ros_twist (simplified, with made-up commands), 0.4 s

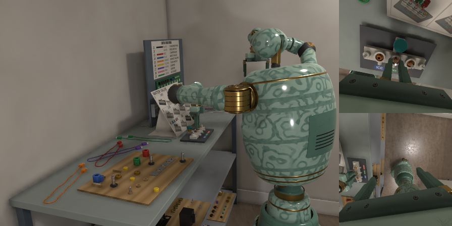R 408 -236 332, 0 0 -100, -57 -82 0, 110. L 555 82 64, 1 -1 -100, 61 -79 1, 17. Base. Camera -752 1056 537, 83 -51 -23, -53 -85 -6

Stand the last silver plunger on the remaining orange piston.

right_twist: {linear: {x: 0.000, y: 0.000, z: 0.000}, angular: {x: 0.00, y: 0.00, z: 0.00}}
right_gripper: {position: 0.110}
left_twist: {linear: {x: -0.065, y: 0.098, z: 0.087}, angular: {x: 0.00, y: 0.00, z: -0.02}}
left_gripper: {position: 0.023}
cmd_vel: {linear: {x: 0.000, y: 0.000}, angular: {z: 0.000}}
